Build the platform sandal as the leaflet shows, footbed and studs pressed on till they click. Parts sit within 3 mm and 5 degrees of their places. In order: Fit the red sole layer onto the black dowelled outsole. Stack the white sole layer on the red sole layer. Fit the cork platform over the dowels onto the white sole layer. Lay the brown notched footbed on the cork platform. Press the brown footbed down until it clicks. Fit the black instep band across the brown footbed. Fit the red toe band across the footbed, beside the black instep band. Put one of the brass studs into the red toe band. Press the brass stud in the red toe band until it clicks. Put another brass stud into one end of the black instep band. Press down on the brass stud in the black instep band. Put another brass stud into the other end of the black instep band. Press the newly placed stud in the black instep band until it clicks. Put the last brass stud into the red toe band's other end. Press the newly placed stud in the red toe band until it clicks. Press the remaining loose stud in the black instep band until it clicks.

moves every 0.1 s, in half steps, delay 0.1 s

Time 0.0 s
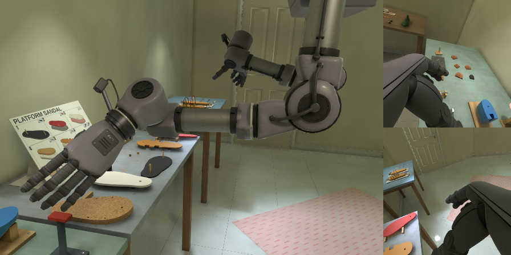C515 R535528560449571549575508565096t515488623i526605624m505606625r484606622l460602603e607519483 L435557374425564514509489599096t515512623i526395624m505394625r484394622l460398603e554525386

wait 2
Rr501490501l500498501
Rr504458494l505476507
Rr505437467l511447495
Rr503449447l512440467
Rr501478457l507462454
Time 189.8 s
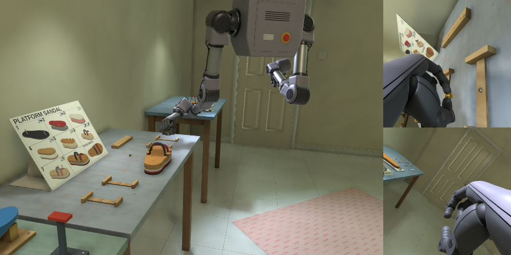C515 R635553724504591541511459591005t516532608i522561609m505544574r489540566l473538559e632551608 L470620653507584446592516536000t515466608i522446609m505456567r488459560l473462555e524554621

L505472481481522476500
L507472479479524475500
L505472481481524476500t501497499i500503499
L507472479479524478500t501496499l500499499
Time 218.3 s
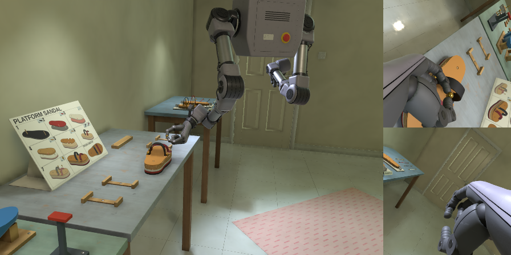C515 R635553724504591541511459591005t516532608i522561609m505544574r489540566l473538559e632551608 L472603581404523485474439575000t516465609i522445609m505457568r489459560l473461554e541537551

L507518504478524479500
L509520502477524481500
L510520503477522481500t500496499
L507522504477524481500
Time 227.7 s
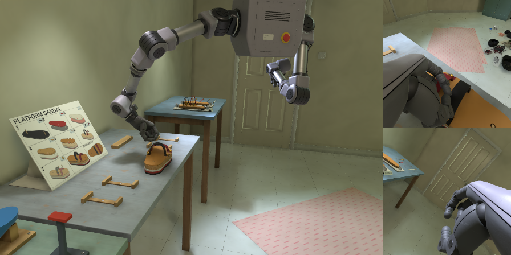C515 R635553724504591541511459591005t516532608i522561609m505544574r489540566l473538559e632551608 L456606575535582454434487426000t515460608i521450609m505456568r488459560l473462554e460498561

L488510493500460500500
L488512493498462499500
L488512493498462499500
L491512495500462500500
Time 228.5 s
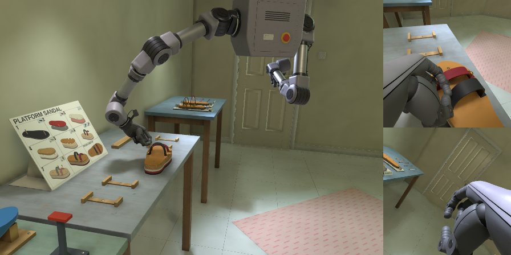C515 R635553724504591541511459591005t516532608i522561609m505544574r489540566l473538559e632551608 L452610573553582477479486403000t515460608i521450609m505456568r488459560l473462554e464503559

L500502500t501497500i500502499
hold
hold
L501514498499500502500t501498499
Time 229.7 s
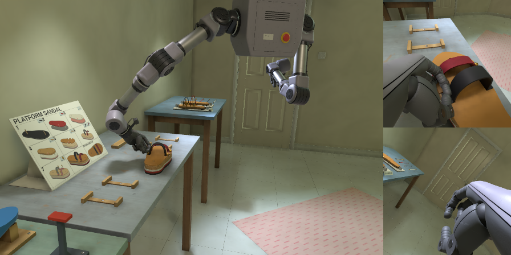C515 R634553724504591541511459591005t516532608i522561609m505544574r489540566l473538559e632551608 L452619573554582478482486403000t516460606i521450607m505456568r488459560l473462554e469515563

L512534502t505470480i498525479m500500497r500499498l500499498
L512534502t506471482r500499497
L506502502500500500500i498525481m500500497
Lt506471483m500499498r500499498l500499498
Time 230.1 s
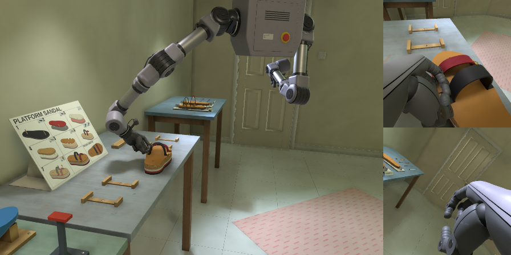C515 R634553724504591540511459591005t516532608i522561609m505544574r489540566l473538559e632551608 L452619573554582478481487403000t515459605i521450606m505456566r488458558l472461553e469517564

Lt506472480i498525478m500499498r500499498
hold
Lt503509507i501489508m500500501r500501501l500501501
Lm500501505r500502505l500502504
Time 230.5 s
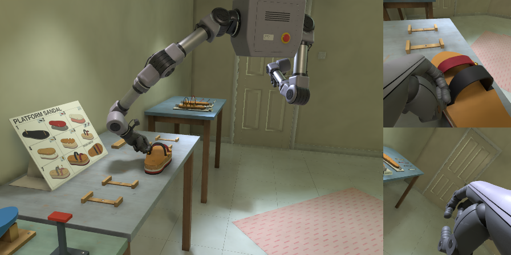C515 R635553724504591541511459591005t516532608i522561609m505544574r489540566l473538559e632552608 L453620573554581479481487403000t512444599i520465598m505455563r488457556l472460551e469516563

Lm500501507r500502507l501502506
Lt502510506i501490505m500501507r500502506l500501505
L503502500i501491505m500500505r500501504l500501504
L503498500m500500503r500501503
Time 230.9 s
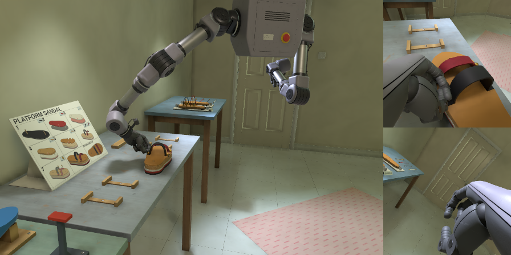C515 R635553724504591541511459591005t516532608i522561609m505544574r489540566l473538559e632551608 L453619573554581478481487403000t512448603i520458604m505457570r489459563l473462557e469516563

L503488500t503509505m500500502
L501476498t503509505l500500501
L498466499i500493504
L497464497
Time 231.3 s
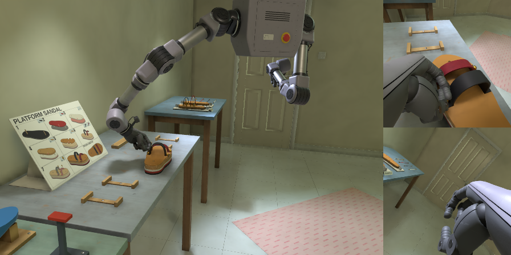C515 R635553724504591541511459591005t516532608i522561609m505544574r489540566l473538559e632551608 L453616573554581478481486403000t512448603i521457605m505457573r489460566l473463559e468512561

L498468499500498500500
L500478500
hold
L502498501500500500500
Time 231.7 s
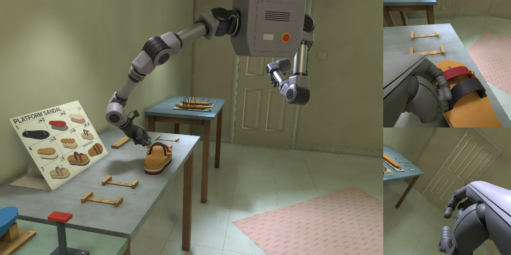C515 R635553724504591541511459591005t516532608i522561609m505544574r489540566l473538559e632551608 L453610573554582479482486403000t512448603i521457606m505457573r489460566l473462559e464503559

Lt502510505i501492504
hold
Lt501510504
Lt501511504i501491504
Li501491505
Lt500511505i501490505
hold
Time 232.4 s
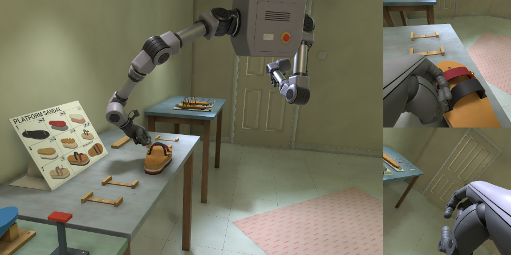C515 R635553724504591541511459591005t516532608i522561609m505544574r489540566l473538559e632551608 L453610573554582478482486403000t512449603i521457605m505457573r489460566l473462559e464503558

Lt499511505i501490505
hold
Lt500504501i500498500l500500499
L498496499t503489493i499511492m500500498r500499498l500500498
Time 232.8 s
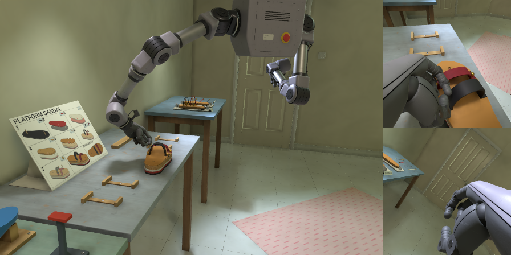C515 R635553724504591541511459591005t516532608i522561609m505544574r489540566l473538559e632551608 L453610573554582478482486403000t511458607i521448610m505457574r489460566l473462559e464503558

L494484495498500493500t506477484i499521482m500500497r500500497l500500497
L490466490497500487500t508473478i499524476m500500497r500500497
L488448480495500481500t504488492i499511491m500500497r500500497l500500498
L488436467495500478500t500513508i501485511m500500497r500500497l500500498
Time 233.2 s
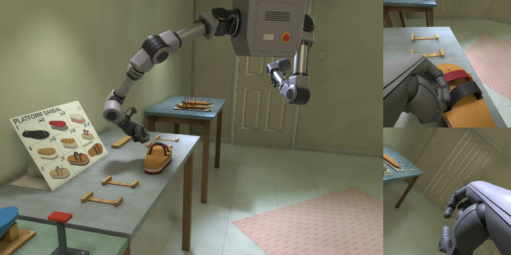C515 R635553724504591541511459591005t516532608i522561609m505544574r489540566l473538559e632551608 L452605572558578477481486403000t512446599i520464597m505456570r489460563l473462556e463502559

L487430459495500475500t500514508m500501499r500499499l500499499
L488432454495500475500t500513507m500501502r500500502l500500502
L490430453493500476500t501507504i501494503m500500504r500500504
L493438458495500481500t502500500i500501499m500500497r500499498l500499498
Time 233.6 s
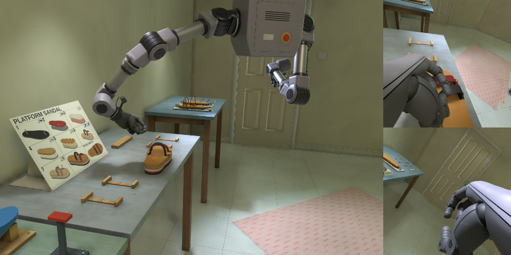C515 R635553724504591541511459591005t516532608i522561609m505544574r489540566l473538559e632551608 L449590563571566475479485403000t511458606i521448609m505457570r489460562l473462556e460499561

L494450466497500482500t504485491i499514489m500500497r500500497l500500498
L496466476497500487500t506475482i498522480m500500497r500500497l500500498
L499484489498500493500t507476482i499521480m500500497r500499497l500499498
Lt502501502i500499502r500499497l500499498
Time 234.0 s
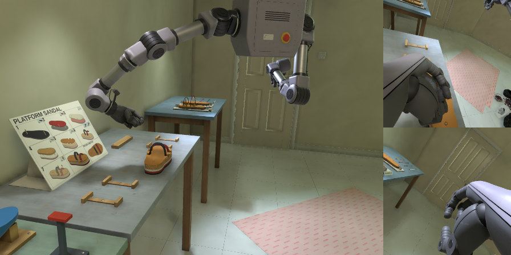C515 R635553724504591541511459591005t516532608i522561609m505544574r489540566l473538559e632551608 L448581556577558473478485404000t512446599i520460599m505457567r489459560l473462555e459498563

Lt501515509i501485512m500500499r500499499
Lt500515509i501485511m500500503r500501503l500501502
Li501488506m500500506r500501506l500501504
Lt501508503i501494502m500500506l500501504
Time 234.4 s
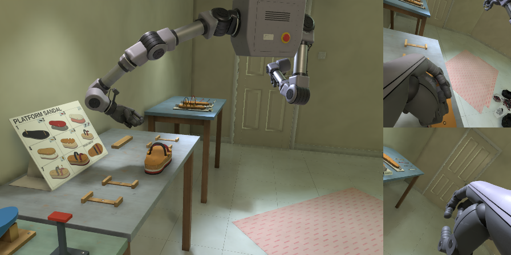C515 R635553724504591541511459591005t516532608i522561609m505544574r489540566l473538559e632551608 L448581556577557473478485404000t511453605i521452607m505456567r488459560l473462554e459498563

L503500500t501502501m500500501r500500501l500499500
Lt503487492i499513491m500500498r500500498l500499499
Lt506476483i498522482m500500497r500500497l500499498
Lt507474479i498523478m500500497r500500497l500500498
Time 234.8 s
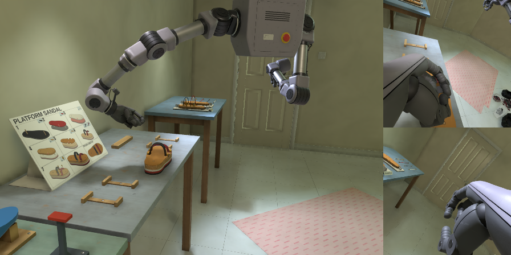C515 R635553724504591541511459591005t516532608i522561609m505544574r489540566l473538559e632551608 L449581556577557473477485404000t512455605i521451606m505456569r489459561l473461555e459498562

Lt506483488i499515487m500500497r500499497l500499498
Lt500515509i501485511m500500497
Lt499515509i501484513m500501498l500500499
Lt500524516i502476519m500502508r500501504l500501500
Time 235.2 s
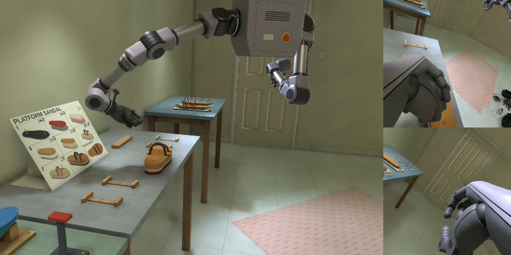C515 R635553724504591541511459591005t516532608i522561609m505544574r489540566l473538559e632551608 L449581556577557473478485404000t511448602i521458602m505456566r488458558l472460553e459498562

Lt496535520i503462522m500494534r501505522l501506511
Lt501549516i504449516m500469554r500482554l501500537
Lt501541507i504458505m500445547r497448559l495470553
Lt505527500m500449525r495432538l487435538
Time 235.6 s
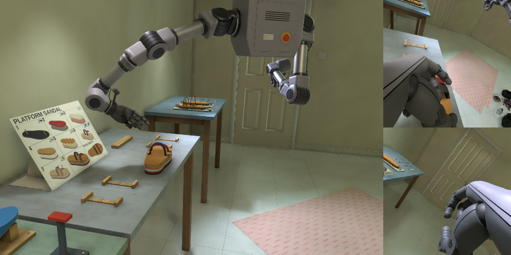C515 R635553724504591541511459591005t516532608i522561609m505544574r489540566l473538559e632551608 L449581556577557473478485404054t509494625i525408627m505442612r489456599l474467579e459498562

Lt504513497i501491497l489444515
Lt503506499m500485500r498479498l493468496
Li500498499m500491499r499493498l497488495
Lt501500500i500498499l498492496
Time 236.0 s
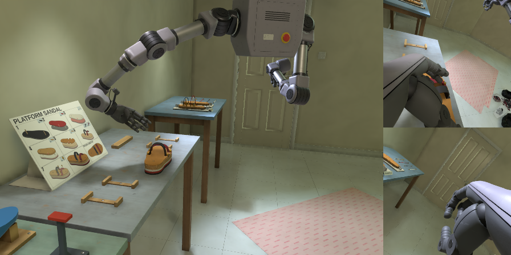C515 R635553724504591541511459591005t516532608i522561609m505544574r489540566l473538559e632551608 L449581556577557473478485404096t514513622i526396625m505398626r484396622l462404606e459498562

Lt501499500r500499500
hold
Lt501500500i500497499
hold
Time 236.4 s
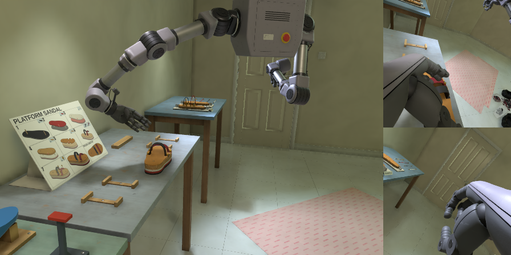C515 R635553724504591541511459591005t516532608i522561609m505544574r489540566l473538559e632551608 L449581556577557473478485404096t515512623i526398626m505394625r484394622l461400604e459498562

hold
hold
hold
hold
